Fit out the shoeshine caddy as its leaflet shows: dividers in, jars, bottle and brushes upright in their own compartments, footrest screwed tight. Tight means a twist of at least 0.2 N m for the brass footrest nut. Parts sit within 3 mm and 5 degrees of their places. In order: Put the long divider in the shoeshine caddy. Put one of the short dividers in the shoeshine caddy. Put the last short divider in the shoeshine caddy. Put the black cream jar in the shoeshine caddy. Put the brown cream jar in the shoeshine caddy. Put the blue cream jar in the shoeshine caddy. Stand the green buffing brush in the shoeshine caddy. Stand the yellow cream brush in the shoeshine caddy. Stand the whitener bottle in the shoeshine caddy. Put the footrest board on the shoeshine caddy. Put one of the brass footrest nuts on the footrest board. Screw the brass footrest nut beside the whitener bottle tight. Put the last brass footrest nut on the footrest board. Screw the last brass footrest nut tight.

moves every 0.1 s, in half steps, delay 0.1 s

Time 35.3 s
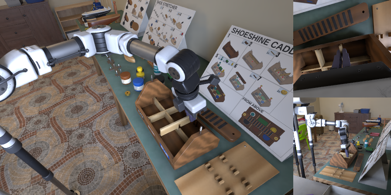C541 R529609344519598508544499410005e452554401

R500510500
R500510500
R500510500
R500512500
R500512500
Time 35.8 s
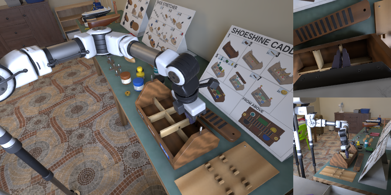C541 R529612344519598508544499410005e452555401

R500512500
R500510500
R500510500
R500510500
R500512500
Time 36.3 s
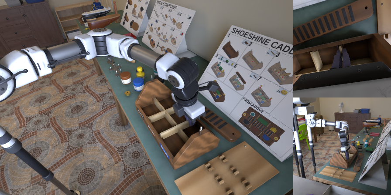C541 R529615344519598508544499410005e452557401

R500512500
R500510500
R500510500
hold
R500500500
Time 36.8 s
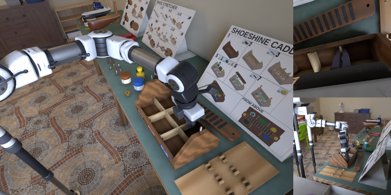C541 R529618344519598508544499410005e452558401

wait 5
R500500500500500500510
hold
hold
hold
hold
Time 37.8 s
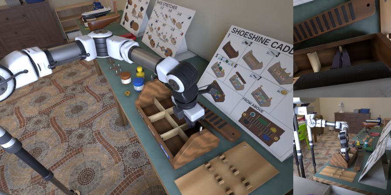C541 R529618344519598508544499410009e452558401

hold
R500496500
R500478500
R500454500
R500438500
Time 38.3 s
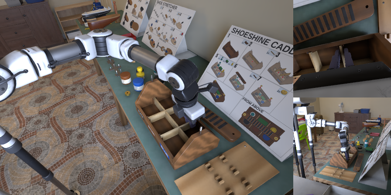C541 R529615344519598508544499410015e452557401

R500436500
R500456500
hold
R500498500
hold
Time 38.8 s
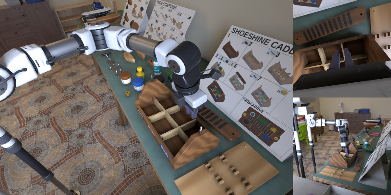C541 R529604344519598508544499410015e452551401

R500498503500500500540
R502492519500498497540
R506484539503496495540
R510476562506496492540
R509470578507496489540
R502468591507492489527
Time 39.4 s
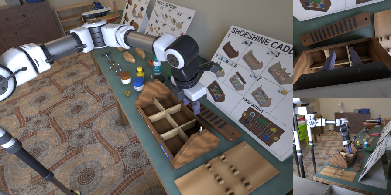C541 R530601351522597511545500411051e449549404

R492468597508492488500
R477474599510492487500
R466480598510492487500
R455486594508492488500
R446490588508492488500e410506538
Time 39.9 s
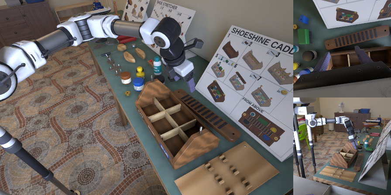C541 R527594376532593520551501414078e432545415

R439494584508492488500
R434498580508492488500
R434498580508492488500
R434500577507494489500
R441510569507494489500
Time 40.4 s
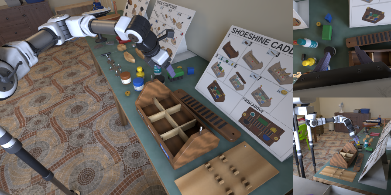C541 R511592399541587529557501418078e406547423

R452522558507492489500
R472532536506494492500
R488536517505496493500
R498526504
hold
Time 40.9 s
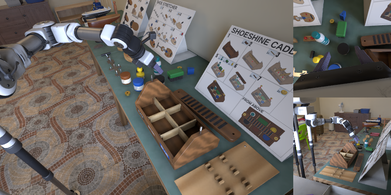C541 R501598411546581536561500421078e389552424

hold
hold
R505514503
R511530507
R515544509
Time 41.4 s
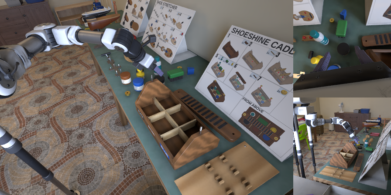C541 R501601412546581536562500421078e389554424

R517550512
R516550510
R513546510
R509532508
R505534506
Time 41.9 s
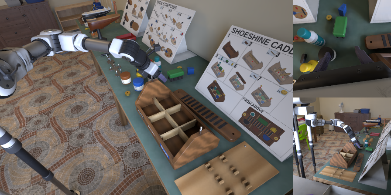C541 R505611414547580537562500421078e392560424

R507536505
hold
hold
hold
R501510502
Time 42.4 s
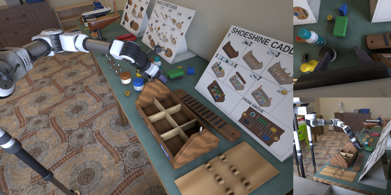C541 R505611415546580540562504422078e394560424

R497486500490500498500
R485462507492492496500
R468444518495482497500
R459452529496474498500
R458470534499470498500
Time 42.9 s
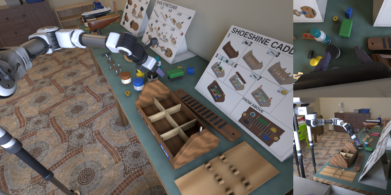C541 R501603417543581540569500427078e391557424

R464482532500474500500
R473486524501482502500
R486492514501490502500
R495498504500496500500
hold
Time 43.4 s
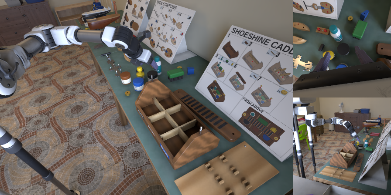C541 R494599423535581547580500440078e387554424

hold
R504514505500500500492
R508530509
R510544512
R511548514
R510548512
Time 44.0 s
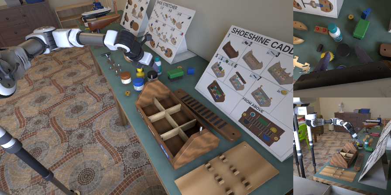C541 R495605425535581547580500440078e388557424

R509542511e504510499
R506532508e504506499
R504522507e506510498
R503512503
hold
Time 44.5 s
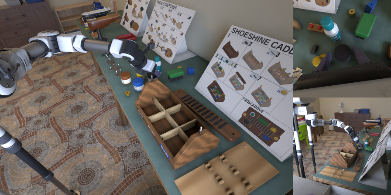C541 R497614428535581547580500440070e389561423

R500500500
hold
R500500500500500500460
R500500500500500500460
R500500500500500500460
R500500500500500500460
R500500500500500500460
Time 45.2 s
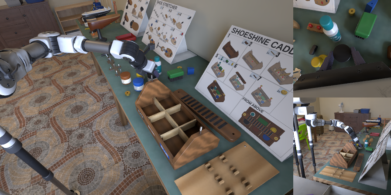C541 R498615428536581547580499440053e389562423

R500500500500500500490
R500496500500500500490
R500478500500500500490
R500452500
R499426498
R498410494
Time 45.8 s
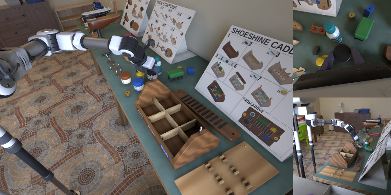C541 R497608428535581547580500440053e389559424

R499400483
R500398469
R500400456500498500500
R498404447
R498410437
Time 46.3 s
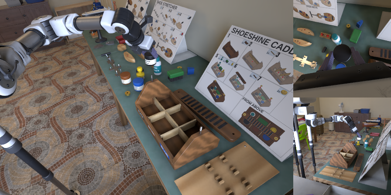C541 R497582420535581547581499441053e391547424

R497416430500498500500
R497432417
R496448407500498500500e544434487
R497468399e547426482
R495484393500498500500e555434478
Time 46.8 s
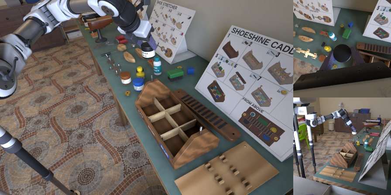C541 R496564399535581548581499442053e400533423

R495496390e558432470
R495504393500498500500e564440468
R495526403e571470470
R497552417
R498582447
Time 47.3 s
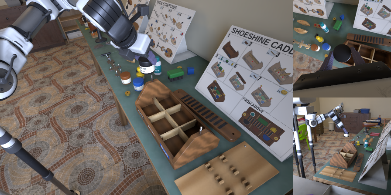C541 R494567372534581549582500443053e417517416

R498598476500498500500
R499600493
R500588497
R499568498
R499550498
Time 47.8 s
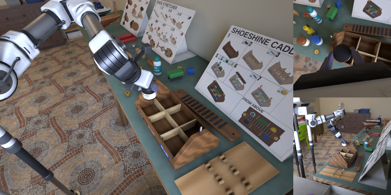C541 R494591367533581549583500444053e428526414

R500526500
hold
hold
hold
hold
R498514501
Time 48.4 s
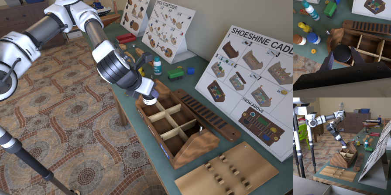C541 R494596367533581549583500444053e429529414

R498530501
R500546500
R500552500
R499550498
R499542498
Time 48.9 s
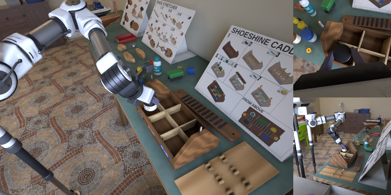C541 R494606367533581549583500444053e431534414

R500530500
R500520500
R500510500
hold
hold
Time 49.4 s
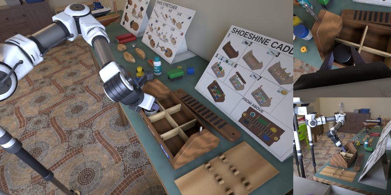C541 R494612367533581549583500444053e432538414

R500502500500500500510
hold
hold
hold
R500492500
R500478500
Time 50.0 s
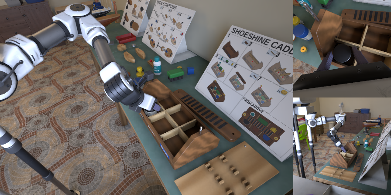C541 R494612367533581549583500444063e433538414

R499462498
R496452495
R494450492
R493454488
R494468489
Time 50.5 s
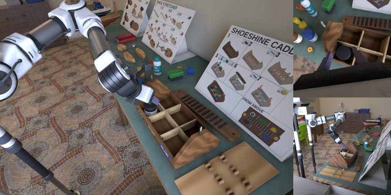C541 R493601366533581549583500444063e431533414

R496486495
hold
hold
hold
R495482512498500501515
R486462527
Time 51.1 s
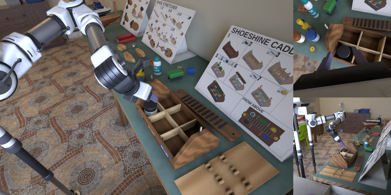C541 R492598365533581549583500444063e431531414

R477442545497500500500
R469430554498502501500
R464424563497502503500
R462428570497502503500
R458442581497502503500
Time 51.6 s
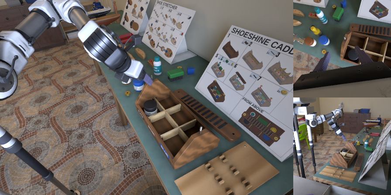C541 R486583376533582547582500443078e410524419

R453460588497502503500
R448482594497500503500
R446500596497500503500
R450522593497502503500
R451542589
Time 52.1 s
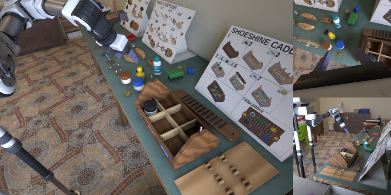C541 R473574399532584543581500442078e377526421

R457562580497500503500
R461574569497500503500
R467576558497502503500
R471570550
R478556539
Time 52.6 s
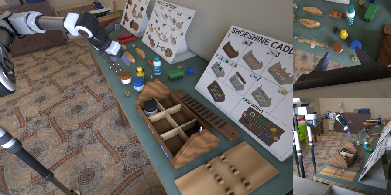C541 R463590420531586540580499440078e356539417

R483542527498500501500
R491522515
hold
hold
hold
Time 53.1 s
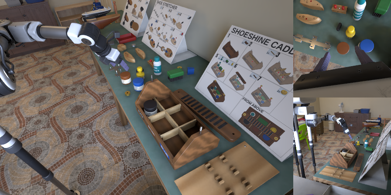C541 R459599426530587540580499440078e351544415

hold
R503514503
R506530508
R510544510
R512550511
R509550511
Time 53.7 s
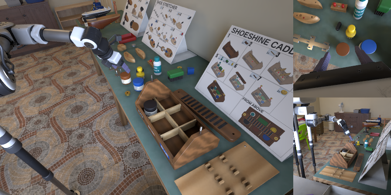C541 R460605427530587539580499440078e353547416

R506544511
R505532509
R504522505
R503512500
R501504502
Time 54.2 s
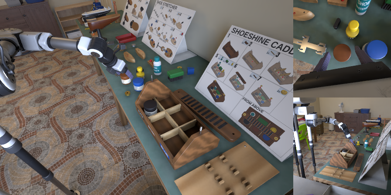C541 R462615430530587540580500440078e355553416

hold
hold
R500500500501500502460
R500500500501500502460
R500500500500500500460
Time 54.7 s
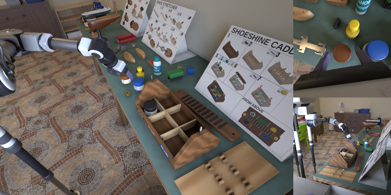C541 R462616430530587540580500440078e355554417

hold
R500500500500500500460
R500500500500500500460
R500500500500502500490
R500500500500500500490
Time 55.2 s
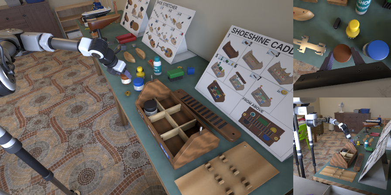C541 R462616430530587540580500440053e355553417

R500496500500500500490
R500478500
R500452500
R500426500
R500408500
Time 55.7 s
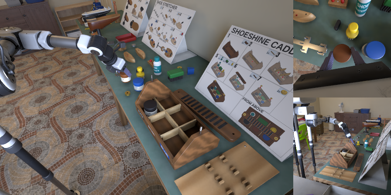C541 R462611430530587540580500440053e355551417

R502398499500502500500
R502398490500504500500
R509418464502506499500e509448498
R518446431502506499500
R525474407500506500500
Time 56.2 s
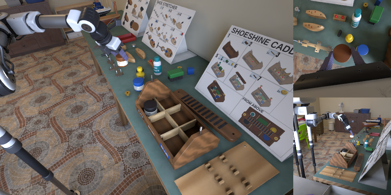C541 R463587426531587539578500438053e355537416

R526492396498506501500
R527498395500506500500
R527500395500506500500
R526500393500506500500
R526500393500506500500
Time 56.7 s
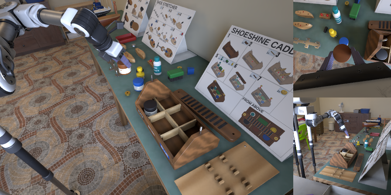C541 R469583400533586538575500434053e370531420

R529500393500506500500
R533502395500508500500
R538504399500508500500
R547508402499506498500
R560514409499506498500
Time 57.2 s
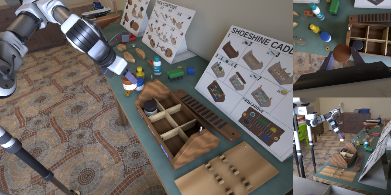C541 R477584372535586536571501429053e400526421

R571518419500506500500
R580520427500506500500
R582524436500508500500
R573532448
R558538460499504498500
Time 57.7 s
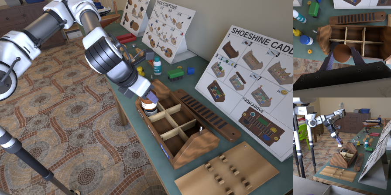C541 R496589351537586534567501426053e434526411

R533542478499504498500
R512540493
R500524500
hold
hold
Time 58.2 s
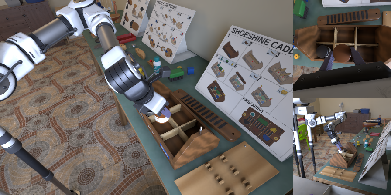C541 R504598345538586533565500424053e443531407

R500500500
R500504500
R502520499
R502538499
R500552500
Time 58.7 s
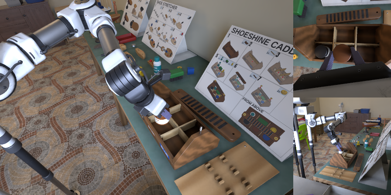C541 R504601345538586533565500424053e443532407

R500554500
R500544500
R500530500
R500514500
hold
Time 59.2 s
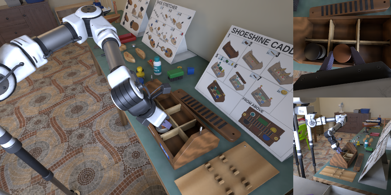C541 R504612345538586533565500424053e446539406

hold
R500504500500500500510
hold
hold
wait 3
R500486500
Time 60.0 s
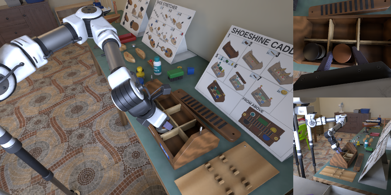C541 R505613345538586533565500424063e446539406

R500462500
R500442500
R500432500
R500446500
R500474500
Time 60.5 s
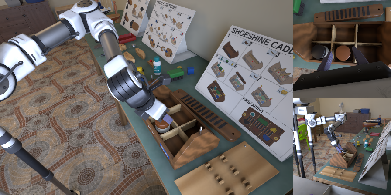C541 R504602345538586533565500424063e444534407

hold
hold
hold
R493488516500504500515
R485474535502508499500
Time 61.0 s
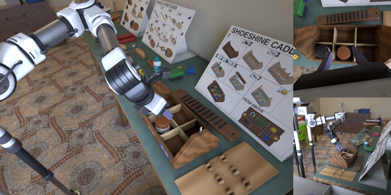C541 R504599345538586532565500424063e443532407

R475460554500512497500
R471452565500516497500
R467444573500518497500
R465444578502518499500
R463452584503520497500
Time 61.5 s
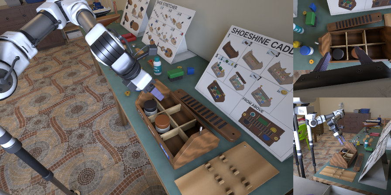C541 R497587361544585527554499416078e421527417

R461464589502522496500
R458482591502522496500
R457500592502522496500
R460522590502522496500
R460538587502522496500
